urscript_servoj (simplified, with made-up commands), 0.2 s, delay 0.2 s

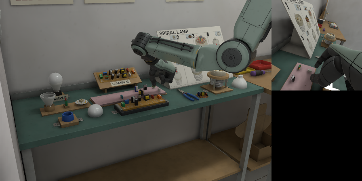R joints 35 11 83 -44 -99 126, 377 -406 69, 12 -36 -93, -93 -36 2, 11, tips 19 34 149, 21 78 150, 8 51 88, -13 48 80. Torso joints 757. Base. Camera 482 715 472, 0 -93 -37, -100 0 1
servoj([0.6059, 0.1974, 1.4559, -0.7622, -1.7257, 2.1963])
rq_move(230)
set_thumb([0.019, 0.034, 0.149])
set_index([0.021, 0.078, 0.150])
set_middle([0.008, 0.051, 0.088])
set_ring([-0.013, 0.048, 0.080])
set_torso([0.757])
set_base([0.000, 0.000, 0.0000])

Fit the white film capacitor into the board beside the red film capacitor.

servoj([0.6405, 0.1936, 1.4187, -0.7674, -1.6733, 2.1964])
set_thumb([0.020, 0.035, 0.148])
set_index([0.021, 0.077, 0.150])
set_middle([0.008, 0.051, 0.089])
set_ring([-0.013, 0.048, 0.079])
set_base([0.000, 0.000, 0.0002])
